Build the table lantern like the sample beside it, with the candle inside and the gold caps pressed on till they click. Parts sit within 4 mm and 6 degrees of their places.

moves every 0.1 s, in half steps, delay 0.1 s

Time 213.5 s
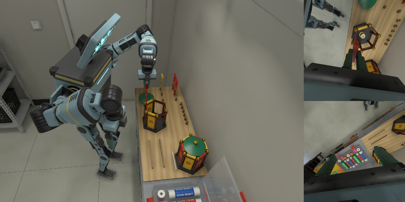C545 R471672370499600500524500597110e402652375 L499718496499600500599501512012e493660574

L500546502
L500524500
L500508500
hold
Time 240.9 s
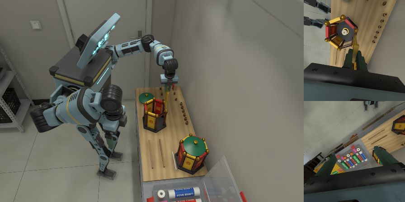C545 R471672370499600500524500597110e402652375 L535727500500600499599500512012e501675569

L500520500
L500532500
L500544500e505514503
L500562500e507522504
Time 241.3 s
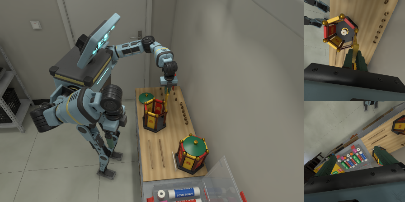C545 R470672370499600500524500597110e402652375 L535733500500600499599500512012e502678570

L500578500e507532504
L500590500e508540502
L500598500e509544498
L500596500
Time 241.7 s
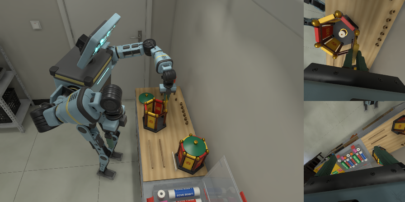C545 R470672371499600500524500597110e402652375 L535753500500600499599500512012e504687571

L500582500
L500562500
L498544500
L500526500
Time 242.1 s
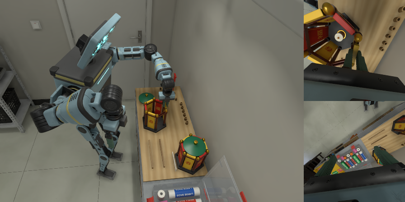C545 R471672371499600500524500597110e402652375 L535767500500600499599500512012e505694570

L500514500
L500506500
hold
hold
L500504500500500500520
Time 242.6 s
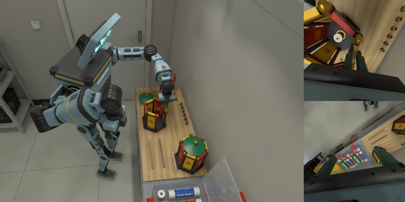C545 R470672371499600500524500597110e402652375 L535769500500600499599500512012e505696570

hold
hold
L500498500
L500486502
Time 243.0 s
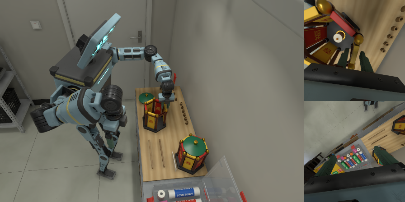C545 R471672370499600500524500597110e402652375 L535770500500600499599500512032e505696570

L500466502
L505452514e495470513
L510450537e493468531
L517460566500500500497e490478553
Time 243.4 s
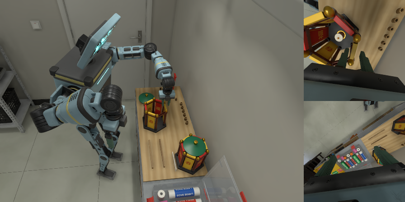C545 R470672370499600500524500597110e402652375 L536762502500600499599500512032e505692571

L524472590500500502497e488488569
L529484603e484494576
L530494608e480500575
L531498606502500500500
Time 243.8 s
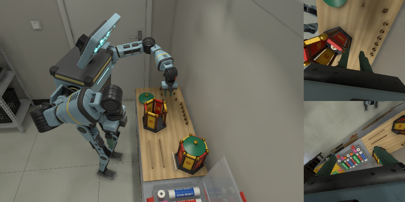C545 R471672371499600500524500597110e402652375 L541757521500600498599501512029e502689585

L531502606
L528508607
L530510608500500502500e475508556
L530512608e476506548
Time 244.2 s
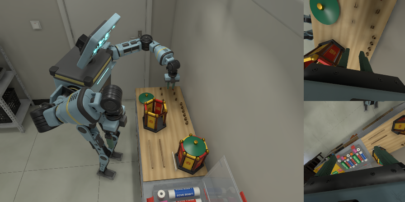C545 R471672370499600500524500597110e402652375 L548758544499600499599501512029e496691600

L529512605
L529514605502498500500
L531516606
L531516606
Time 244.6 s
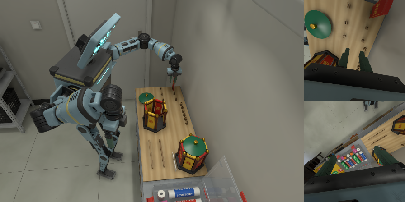C545 R470672370499600500524500597110e402652375 L555761570498600499599502513029e490694611

L529516605e487506520
L528518601
L529516597500500500500
L523518586501500502500
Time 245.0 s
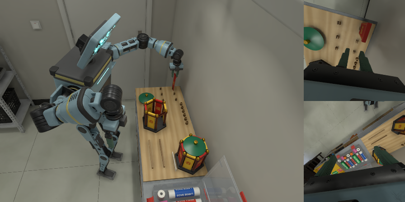C545 R470672371499600500524500597110e402652375 L561764590498600499599502513029e489696614

L518512562
L512506536
hold
L500502502
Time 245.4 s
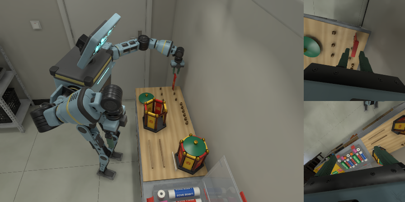C545 R471672371499600500524500597110e402652375 L564767602497600499599503513029e489699613

L500500500
hold
L500504500
L500514498
L500524500
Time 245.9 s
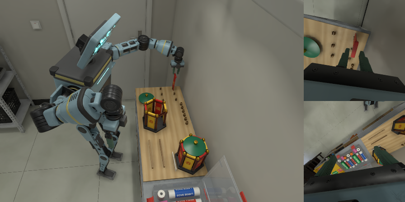C545 R471672371499600500524500597110e402652375 L564767602498600500599502513029e489699613

L500530500
L500528500
L502520499
L500510498
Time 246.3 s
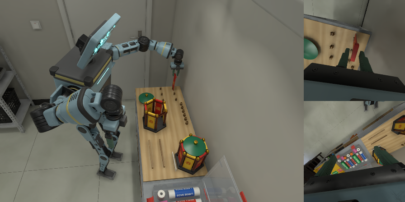C545 R471672371499600500524500597110e402652375 L564773602498600500599502513029e490702612

L500504500
hold
hold
L500500500500502500471
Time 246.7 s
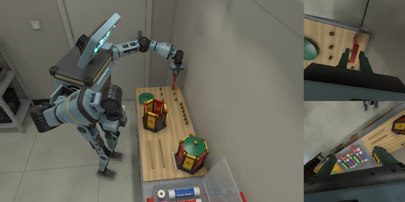C545 R470672371499600500524500597110e402652375 L564774602498600500599502513029e490702612

hold
hold
hold
L500496500
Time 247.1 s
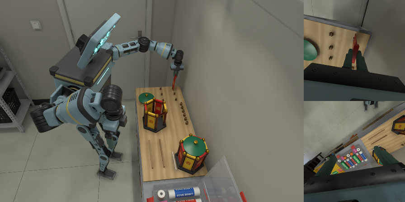C545 R471672370499600500524500597110e402652375 L564774602498600500599502512012e490702612

L500482500
L500462500
L499440498500498498500e494466509
L499426498500494500500
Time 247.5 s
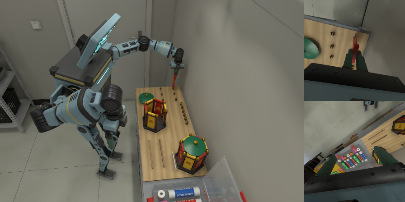C545 R471672371499600500524500597110e402652375 L564768602498600500599502512012e490701612

L497410493500482500500
L495400485500470500500
L492396471500462500500
L487402460500462502500
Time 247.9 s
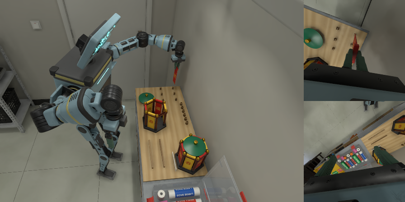C545 R471672371499600500524500597110e402652375 L563746598499600499595502532012e488690614

L484408447500462502500e498456491
L482416438502462500500e499456487
L478422427502462500500e502460484
L478428421500462500500e503464480
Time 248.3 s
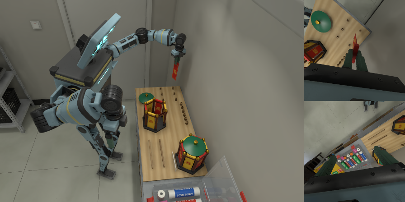C545 R471672371499600500524500597110e402652375 L560729587498600500584501554012e487684612

L473438414500462500500e505468477
L472440407500462500500e504466472
L473452405500464502500e508470467
L471456403500464502500e511470462
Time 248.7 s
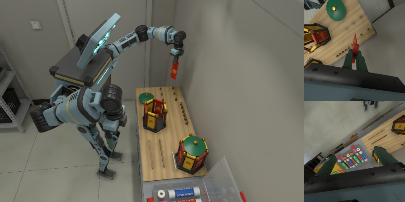C545 R470672371499600500524500597110e402652375 L554716568499600500566501575012e488676608

L470462400500464500500e512472460
L470466399500464500500e511472455
L470474399500466500500e512472449
L469478396498466500500e512474447
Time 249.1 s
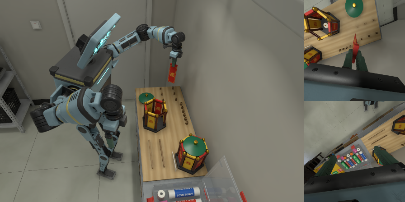C545 R471672371499600500524500597110e402652375 L547708547498600500544501590012e491670598

L469482396498464500500e511476443
L467488394500462500500e511478437
L469492394500462500500e510480432
L469500396500462500500e508484432
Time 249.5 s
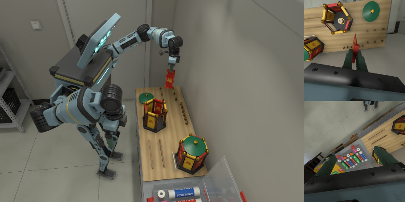C545 R470672371499600500524500597110e402652375 L540705521499600499515501599012e494663582

L470504400500462500500e506486432
L471510405500462500500e503490433
L475518414500462500500e503494437
L476522420500460500500e500496440
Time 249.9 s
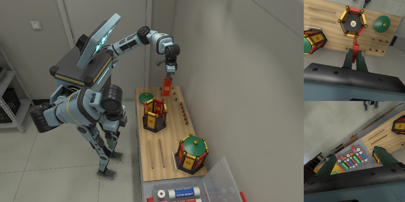C545 R471672370499600500524500597110e402652375 L534706503498600500490500600012e495661571

L480528429500460498500
L482534436500462498500
L485542449500462500500
L487546460500462500500
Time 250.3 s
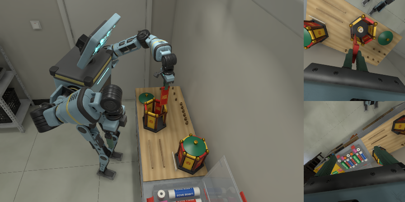C545 R470672370499600500524500597110e402652375 L530713488499600500462500592012e495661558

L491546475500466500500
L495546486500470500500
L497542493498482500500e503508497
L499534498
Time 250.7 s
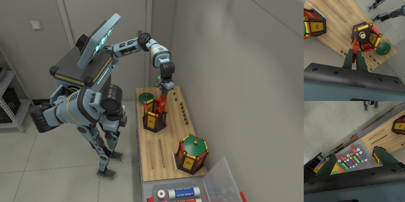C545 R471672370499600500524500597110e402652375 L528723483499600500441499581012e496665554

L500518500
hold
hold
hold
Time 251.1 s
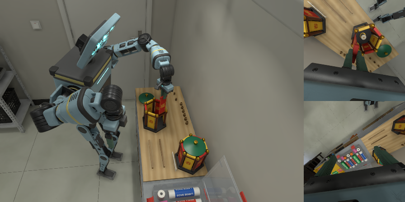C545 R471672370499600500524500597110e402652375 L528726483499600499440500580012e497666554

L500504500502498500500
L500510500
L500518500
L500522500
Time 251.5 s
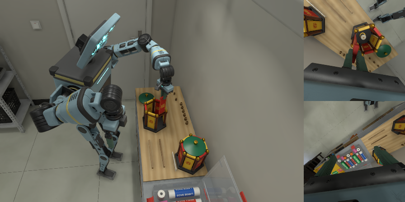C545 R470672370499600500524500597110e402652375 L528728483499600500439499580012e497666553

L500532500
L500544500
L500562500
L500576500e513528499
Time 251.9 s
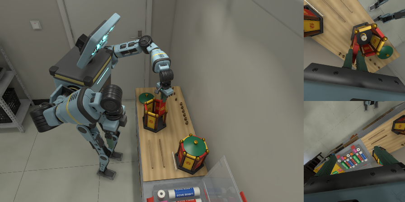C545 R470672371499600500524500597110e402652375 L528736483499600500439499580012e498669554

L500590500e514534495
L500596500e514542493
L500590500e512544493
L500584500e508542492
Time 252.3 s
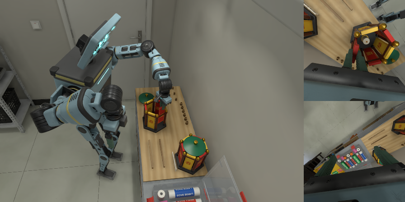C545 R471672370499600500524500597110e402652375 L528755483499600500439499580012e501677553

L500566500
L500542500
L498526500
L500516500
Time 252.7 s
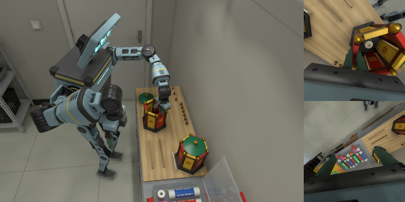C545 R471672370499600500524500597110e402652375 L528768483499600500439499580012e503685551

hold
hold
hold
L500500500500500500520
hold
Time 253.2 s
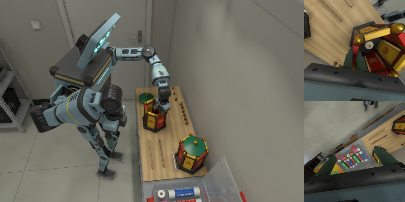C545 R471672371499600500524500597110e402652375 L528769483499600500439499580017e503686551

hold
hold
L500490500500500500510
L498470501
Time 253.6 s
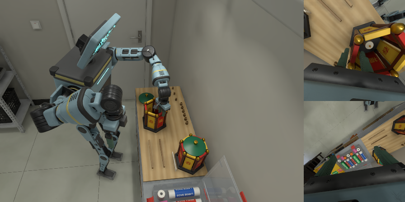C545 R471672370499600500524500597110e402652375 L528769483499600500439499580039e503686551

L495448513
L488436532
L480442557e492450562
L473458580e489452584
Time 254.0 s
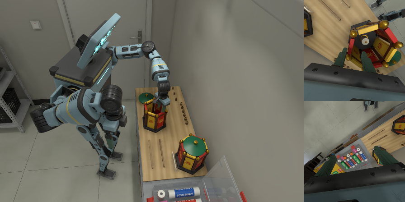C545 R471672370499600500524500597110e402652375 L526758488499600500440500580042e502680556

L467478595e488466596
L464496602e484480601
L464506600e481488598
L465514598e478496595
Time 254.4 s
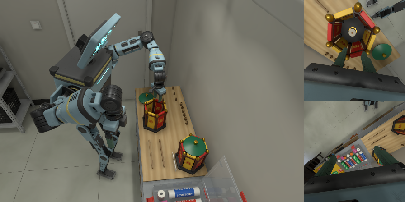C545 R471672371499600500524500597110e402652375 L519754508500600500439500580042e499672575

L465524598e474506593
L465526597e471524598
L465534597e470544602
L465544595e468564599
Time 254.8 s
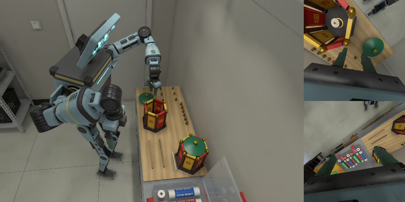C545 R470671370499600500524500597110e402652375 L511759529500600500439500580042e493674596

L468548591e460562593
L472550586e451560585
L471560581500500500500e450560574
L472572576e452564563
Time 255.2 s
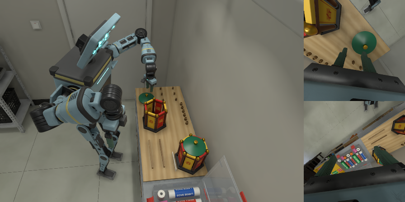C545 R470671371499600500524500597110e402651375 L505770549499600500439500580042e485687617

L479576563e458558548
L485578548e467552533
L491568529e484538515
L492552515
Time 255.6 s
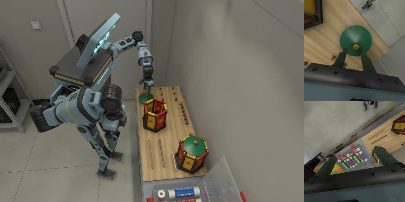C545 R470671371499600500524500597110e402652375 L500786561499600500439500579042e476699628

L499528504
hold
hold
hold
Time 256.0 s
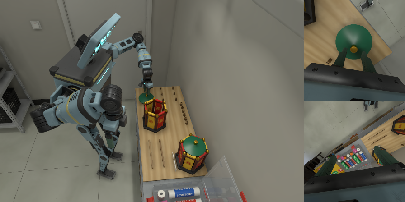C545 R471672370499600500524500597110e402652375 L500791562499600500439500580042e475703628

L500510498
L500522498500502500500
L500532498
L500532500
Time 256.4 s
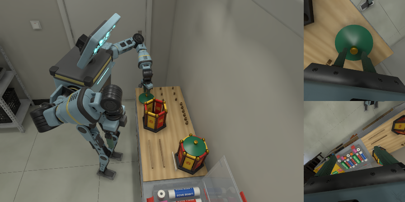C545 R471672370499600500524500597110e402652375 L500794562499600500440500580042e476704627

L500526500
L500516500
L500508500
L502504500
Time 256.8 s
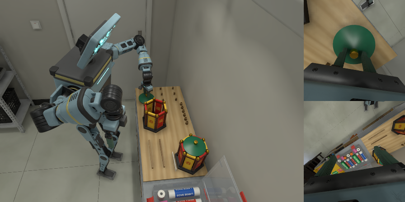C545 R471672371499600500524500597110e402652375 L500799562499600500440500580042e478706626

hold
L500500500
L500500500500500500460
L500500500500500500460
L500500500500500500460
